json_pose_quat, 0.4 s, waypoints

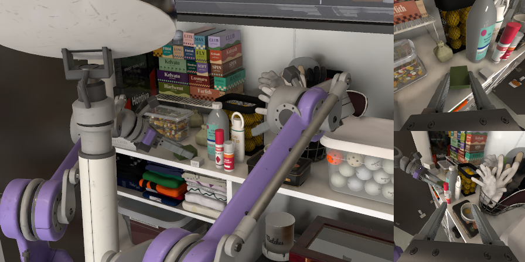R 429 -32 1383, 48 72 -50, 83 -56 0, 61. L 468 240 1257, 71 -41 -58, -50 -87 0, 43. Camera -497 -502 1779, 76 55 -36, 57 -82 -4
{"right": {"position": [0.429, -0.032, 1.383], "rotation": [0.234, -0.765, -0.406, -0.441], "gripper": 0.061}, "left": {"position": [0.468, 0.240, 1.257], "rotation": [0.119, 0.857, -0.231, 0.445], "gripper": 0.043}}

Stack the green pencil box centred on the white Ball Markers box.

{"right": {"rotation": [0.234, -0.766, -0.406, -0.440]}, "left": {"position": [0.467, 0.246, 1.276], "rotation": [0.113, 0.860, -0.220, 0.446], "gripper": 0.040}}
